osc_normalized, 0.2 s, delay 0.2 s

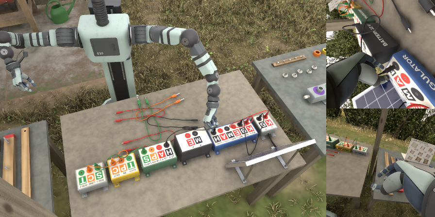R 350 -367 255, 5 53 -85, 99 -10 0, 14, tips 12 21 104, 13 58 105, 6 36 62, -8 34 55. L 555 563 99, 49 49 -72, -56 81 17, 11, tips 11 -23 104, 13 -56 105, 5 -38 55, -9 -35 50. Base. Camera 1229 255 1238, -58 3 -81, 6 100 0

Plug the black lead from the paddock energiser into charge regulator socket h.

[0.000, 0.000, 0.000, 0.000, 0.000, 0.000, 0.65, 0.000, 0.000, 0.000, 0.000, 0.000, 0.000, 0.000, 0.000, 0.000, 0.000, 0.000, 0.000, 0.000, 0.000, 0.000, 0.000, 0.000, 0.000, 0.75, 0.000, 0.000, 0.000, 0.000, 0.000, 0.000, 0.000, 0.001, 0.008, 0.000, 0.003, 0.007, 0.000, 0.000, 0.000]
